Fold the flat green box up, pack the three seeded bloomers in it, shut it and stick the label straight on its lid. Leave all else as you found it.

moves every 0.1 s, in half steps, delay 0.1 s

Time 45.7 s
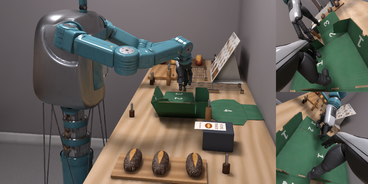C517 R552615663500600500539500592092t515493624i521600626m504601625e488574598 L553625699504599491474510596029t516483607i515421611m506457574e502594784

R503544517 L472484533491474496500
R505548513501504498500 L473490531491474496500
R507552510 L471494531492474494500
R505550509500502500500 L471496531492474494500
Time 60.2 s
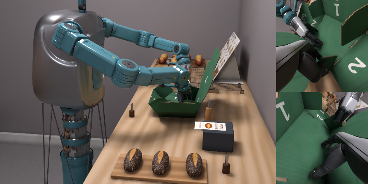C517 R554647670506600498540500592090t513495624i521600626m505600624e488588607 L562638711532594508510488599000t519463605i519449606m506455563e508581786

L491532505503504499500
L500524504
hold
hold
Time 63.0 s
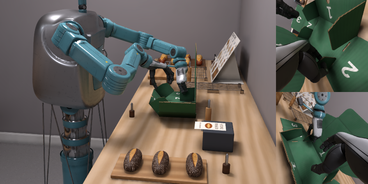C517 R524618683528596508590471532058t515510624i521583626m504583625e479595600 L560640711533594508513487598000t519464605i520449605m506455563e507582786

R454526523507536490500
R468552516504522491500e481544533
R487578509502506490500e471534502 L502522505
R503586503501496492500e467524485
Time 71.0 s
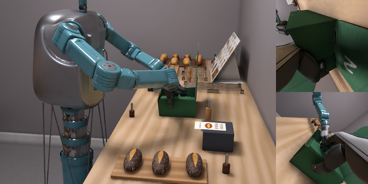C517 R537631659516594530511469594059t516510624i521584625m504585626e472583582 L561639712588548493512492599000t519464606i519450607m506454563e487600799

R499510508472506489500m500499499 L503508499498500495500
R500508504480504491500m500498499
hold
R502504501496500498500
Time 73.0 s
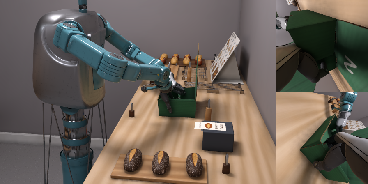C517 R537642658531595496514500599037t515523624i521576625m504574625e476577584 L561639711588548493512493599000t519464606i519450607m506454563e487600799

R500512491
R500510491t500502500
R500510491m500498500
R499508488
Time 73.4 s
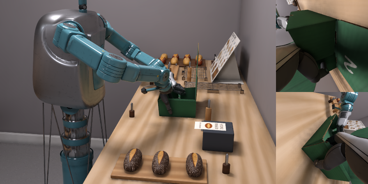C517 R537643658531595496514499599034t515526624i521575625m504573625e476577584 L561639711588548493512493599000t519464606i519450607m506454563e487600799

R497510488m500499500 Lt501485491i503512490
R495510487
Rt500501499
R497508492t500502499i500496499m500497499
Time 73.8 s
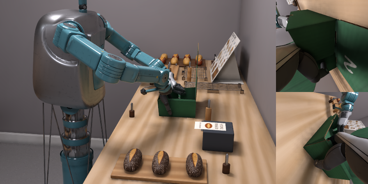C517 R536643656531595496514499599034t515526624i521576625m504574625e475577583 L562639711588547493512493599000t519464606i519450607m506454563e487600799

Rt500503499
R502500501500500500500t500503499i500495499 L500500500500500500500
Rt500506499i500493499m501495499
Rt500506499i500493499m501495499 L503502499
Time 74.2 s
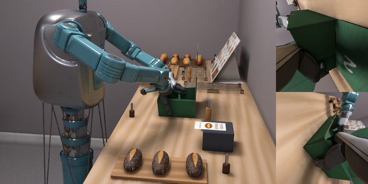C517 R536643656531595496514499599029t516529623i521573625m504572624e475577583 L561639711587549493512493599000t519464606i519450607m506455563e488599799

Rt501507499i500493499m500495500
Rt501508499i500492499m500495500
R501500498t501509498i500491499m500495499
Rt501511497i500491498m500494498
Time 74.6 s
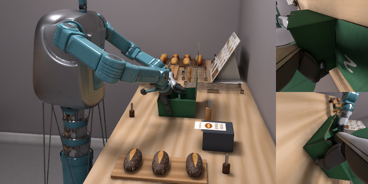C517 R536643656531595496514499599024t516531623i521571625m504569625e475577583 L561639711587548493512493599000t519464606i520450607m506455563e488599799

R500502496t501512496i499490498m500493498 L502504501500500496500
R498506490t501513496 L503506503499500493500
R498506490497500501500t501513496i499489497m500493498 L503506503499500493500
Rt502512497i500488497m500492498
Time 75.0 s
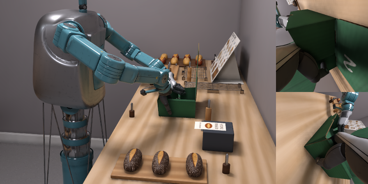C517 R536644655531595496514500599018t515536622i521569625m504568625e474577582 L561639711588546493512493599000t519464606i520450607m506455562e487600799

Rt502511497i500487497m500491498
Rt502512496i500486496m501491497
Rt503514495i499486496m501490497
Rt503515495i499485496
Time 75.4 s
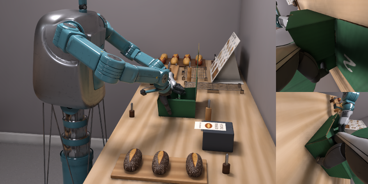C517 R536644655530595495514500599015t515537622i521567625m504566625e474577582 L561639711588547493512493599000t519464606i520450607m506455562e487600799

Rt503516495m500490497
Rt503517493i500484495m500489496
Rt503518493i500483495m500488496
hold
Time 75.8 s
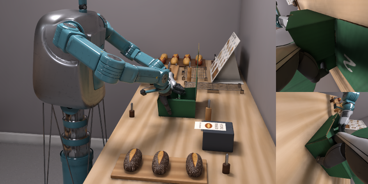C517 R536644655530595495514501599012t515538622i521566625m504565625e474577582 L561639711588547493512493599000t519464606i520450607m506455562e487600799

R500504500
hold
R501506498
Rt504519492
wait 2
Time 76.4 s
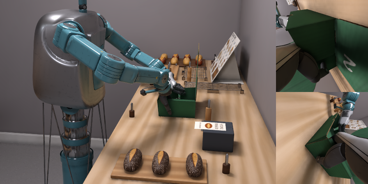C517 R536644655531595495514500599011t515538622i522565625m504564625e474577582 L561639711588547493512493599000t519464606i520450607m506455562e487600799

Lt501489495i502509494m500500501
Lt500497498i500503498m500500501
Lt500501500i500499500m500500501
Lt500502500m500500501
Lt500502500i500498500m500501500
Lt500503500i499497500m500500499
Lt500506500i499491500m500500502
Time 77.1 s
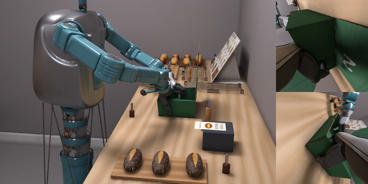C517 R536644655531595495514500599011t515538622i522565625m504564625e474577582 L562639711588546493512493599000t519466606i519448607m506455562e487600799

Rt504517493i499484494 Lt498512500i498486501m500501506
Lt498513500i498486501m500503506
Lt498512501m500501508
Lt498508499m500500506
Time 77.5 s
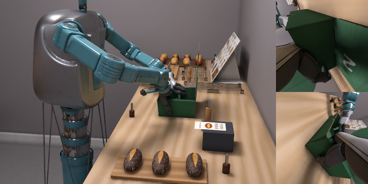C517 R536644655531595495514500599011t515538622i522564625m504564625e474577582 L562639711588546493512493599019t517479606i517433608m506457568e487600799

hold
Lt500501499i500499500m500500502
Lt500500499
Lt501499499m500500501
Lt501498499
Lt501498499
Rm501489495 Lt501498499
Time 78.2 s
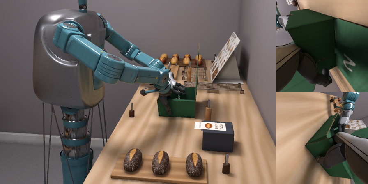C517 R536644655531595495514500599011t515538622i522564625m504564625e474577582 L562639711588546493512493599022t517481606i517430608m506457574e487600799

hold
Lt500499500
Lt500499500
Lt500499500
Lt499499500
Lt499499500
hold
Lt499499501
Rt505517494
hold
L502506501499500497500
L502498501500498509500t500501500
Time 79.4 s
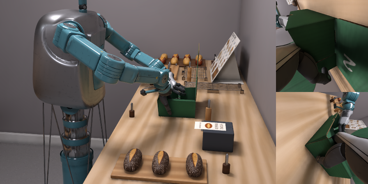C517 R536644655531595495514500599011t516538622i522564625m505564625e474577582 L562639711588546493512493599019t516478606i517430608m506457574e487600799

L503488503501498522500
L503474503501498536500
L501470503502496545500t500499500
L500468504504494550500t501498500
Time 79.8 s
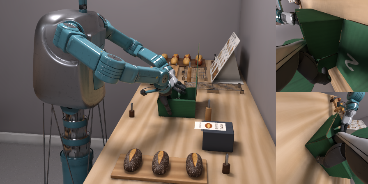C517 R536644655530595495514501599011t516538622i522564625m505564625e474577582 L561636712577563495511494599020t516479606i517430608m506457574e495589799

L502468505504494550500t501497500
L500468504504496550500
L498470504503496552500
L498468504503496552500
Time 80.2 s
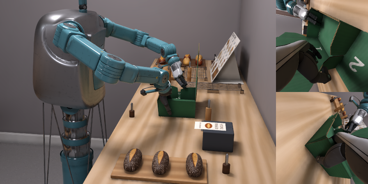C517 R536644655530595495514501599011t516538622i522564625m505564625e474577582 L560631714550587500509495599017t517476606i517430608m506457574e503578796

L497470492500496548500
L492482450489496534500
L484496409479494521500
L482500391477494516500
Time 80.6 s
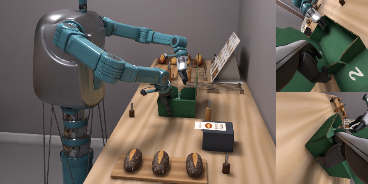C517 R536644655530595495514501599011t516538622i522564625m505564625e474577582 L558626707522597496507503600017t517476606i517430608m506457574e508578787

L482500389476494515500
L484498390474494514500e513524438
Rt505517493m500488494 L483500391474494514500e511522437
L483498391476494513500
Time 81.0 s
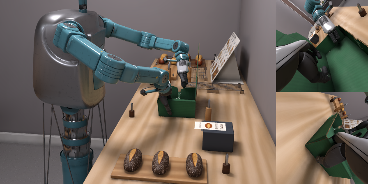C517 R536644655530595495514501599011t516538622i522564625m505564625e474577582 L554626683511597479501521598017t517476606i517430608m506457574e511583773

L484498396476494513500
L486496415480496511500
L492496441486496507500
L496500470492498503500
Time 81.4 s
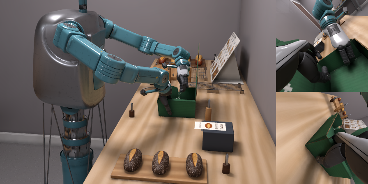C517 R536644655530595495514501599010t516538622i522564625m505563625e474577582 L551625662504593465495535593017t517476606i517430608m506457574e512588761

hold
hold
hold
hold
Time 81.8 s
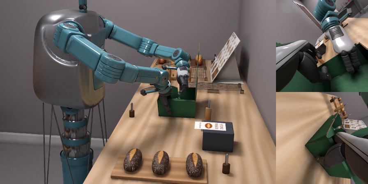C517 R536644655530595495514501599010t516538622i522564625m505563624e474577582 L550625660503593462494538592017t517476606i517430608m506457574e511588760

L500500500
hold
L500498500
hold
L500500500
hold
Li500499500
Rt506516494 Lt515492503i499490505m500500508
Lt538474500i500464508m498486535
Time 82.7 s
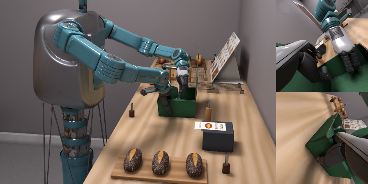C517 R536644655530595495514501599010t516538622i522564625m505563624e474577582 L550625660503593462494538592017t518475607i517430608m506457575e511588760

Lt547456488i502440497m497441550
Lt533443473i506443485m498398522
Lt504444467i508468485m500411494
Lt493463474i508486489
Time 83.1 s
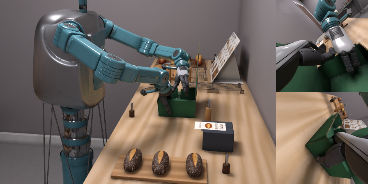C517 R536644655530595495514501599010t517538622i522564625m505563624e474577582 L550625660503593462494538592038t571425592i520366605m503378624e511588760

Lt486481488i505494494
Lt492494498i503496496m501493494
L499504497t494497500
Rt505515495i499486495 L500514491499502502500t497500502m500496496
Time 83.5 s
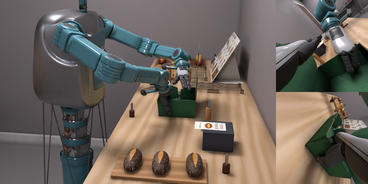C517 R536644655530595495514501599010t517538622i522564625m505563624e474577582 L550625660503593462494538592029t558397574i527357597m504349605e511588760

L499524482496504505500t498499500
L499536473493506506500
Rt505514495i499487496m500490496 L499544469490506507500
L500546467488508508500t501500500
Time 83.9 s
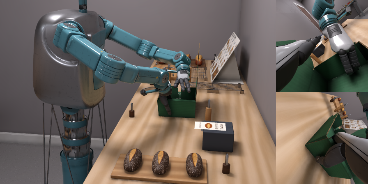C517 R536644655530595495514501599010t517538623i522564625m505563624e474577582 L550630655499591459496541591029t556396574i527357597m504347602e509593752

L499548469488508508500
Rt504514495 L496552474t499500500
L498552481t497499500
L500542491500500500500
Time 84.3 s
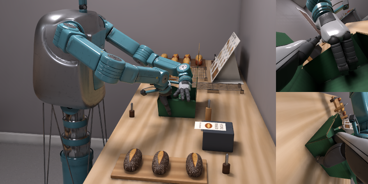C517 R536644655530595495514501599011t517538623i522564625m505563624e474577582 L549641649493588453498547588030t557396574i527357597m504347602e505597740

L500532500t499500500
L502524505t501501500
L501528507t503501500e499500497
Rt504516494i499487495m500489495 L500530509t501501500e501500503
